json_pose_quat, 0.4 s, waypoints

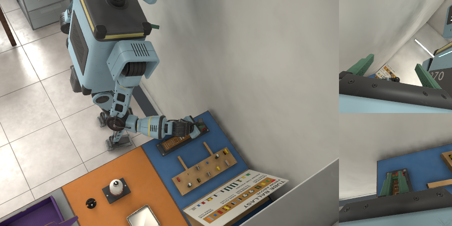R 344 -480 852, 78 12 -61, 16 -99 0, 14. L 253 93 1030, 45 -75 49, -83 -14 54, 110. Base. Camera -294 -1039 2464, 28 38 -88, 92 -38 13
{"right": {"position": [0.344, -0.480, 0.852], "rotation": [0.033, -0.895, -0.072, -0.439], "gripper": 0.014}, "left": {"position": [0.253, 0.093, 1.030], "rotation": [0.648, 0.498, -0.090, 0.569], "gripper": 0.110}, "base": [0.000, 0.000, 0.000]}

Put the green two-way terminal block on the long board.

{"right": {"position": [0.344, -0.481, 0.849], "rotation": [0.033, -0.895, -0.073, -0.439], "gripper": 0.000}}
